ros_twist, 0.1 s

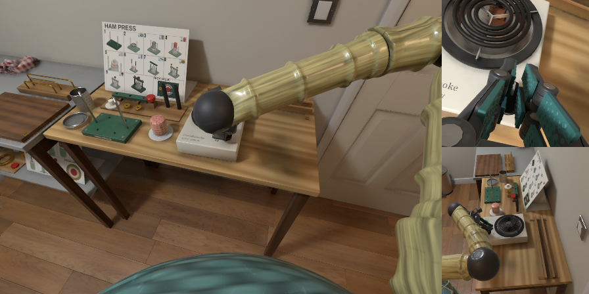R 612 -72 972, 65 -20 -74, -30 -95 -1, 11. Camera 129 -8 1400, 68 -6 -73, -9 -100 0

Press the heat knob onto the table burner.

twist: {linear: {x: 0.001, y: 0.010, z: -0.049}, angular: {x: 0.00, y: 0.00, z: 0.00}}
gripper: {position: 0.000}
